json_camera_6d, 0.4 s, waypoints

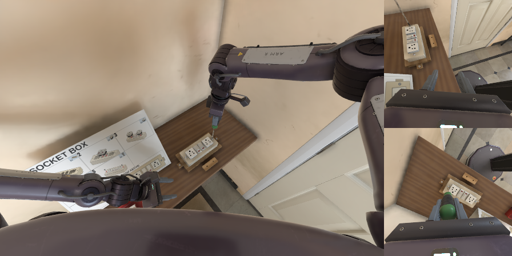R 100 -37 698, 0 56 83, -31 79 -53, 29. L -79 231 636, 63 23 74, 27 82 -50, 49. Base. Head 4 57. Camera 771, 0 -55 -84
{"right": {"position": [0.100, -0.037, 0.698], "rotation": [0.950, 0.259, -0.175, -0.312, 0.790, -0.527], "gripper": 0.029}, "left": {"position": [-0.079, 0.231, 0.636], "rotation": [0.724, -0.514, -0.460, 0.271, 0.825, -0.496], "gripper": 0.049}, "base": [0.000, 0.000, 0.000], "head": [0.070, 0.987]}

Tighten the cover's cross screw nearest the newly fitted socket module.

{"right": {"position": [0.101, -0.034, 0.699], "rotation": [0.292, 0.802, -0.521, -0.956, 0.244, -0.161], "gripper": 0.000}, "left": {"position": [-0.079, 0.231, 0.636], "rotation": [0.724, -0.514, -0.460, 0.271, 0.825, -0.496], "gripper": 0.049}, "base": [0.000, 0.000, 0.000], "head": [0.069, 0.987]}
